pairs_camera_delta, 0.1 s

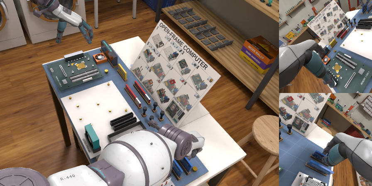R 167 230 948, -8 66 75, 85 -35 40, 3, tips 21 45 153, 30 68 155, 6 68 154. L -306 -249 1188, -7 66 75, -99 4 -13, 119, tips 22 14 152, 30 -130 154, 6 -130 154. Camera 926, 8 -66 -75

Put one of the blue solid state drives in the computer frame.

R: position x=+0 y=+0 z=+0 grip=-3 thumb thumb_x=+3 thumb_y=+24 thumb_z=-9 index index_x=-1 index_y=-15 index_z=-6 middle middle_x=+1 middle_y=-7 middle_z=-3 | L: position x=+0 y=+0 z=+0
